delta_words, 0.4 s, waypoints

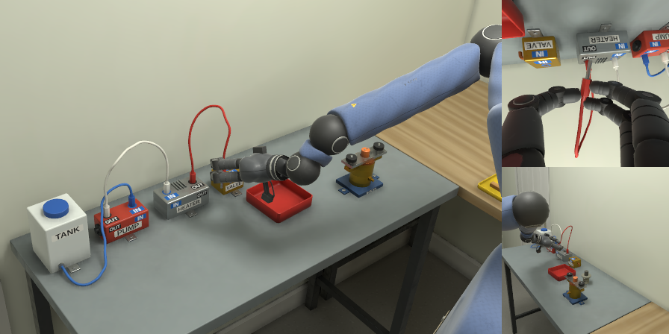R -16 933 1359, -69 42 58, -70 -21 -68, 7, tips 0 -18 158, 15 16 160, -15 8 161. Base. Camera 1072, 3 56 82, 100 -6 0

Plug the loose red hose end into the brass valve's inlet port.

R right 19 up 20 away 97 tipaway 20 cw 20 tipleft 1 close 7t500508495i500493497m500491495 B500500500
